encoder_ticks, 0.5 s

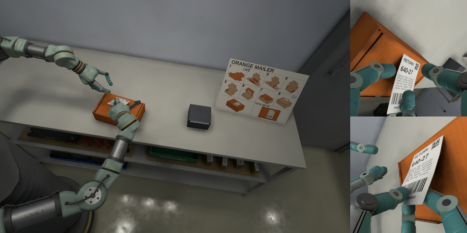R joints 71 20 -63 63 -88 67 -60, 656 25 933, 15 85 -51, -31 -45 -84, 0, tips 0 -8 146, 6 6 147, -6 3 146. L joints 94 37 -96 85 -107 57 53, 673 135 948, 46 -41 -79, 87 40 31, 39, tips 0 28 147, 24 -14 147, -24 -14 147. Torso joints 305. Base. Camera 459 -565 1754, 40 37 -84, 77 -63 9
2855,2279,1327,2759,1047,2812,1365,0,0,-8,146,6,6,147,-6,3,146,3119,2473,961,3016,828,2702,2655,39,0,28,147,24,-14,147,-24,-14,147,305,0,0,2048

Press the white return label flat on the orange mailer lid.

2817,2301,1328,2797,1045,2787,1366,0,0,-4,144,-1,-1,142,0,0,143,3071,2318,967,2848,820,2673,2655,39,0,28,147,24,-14,147,-24,-14,147,305,0,0,2048
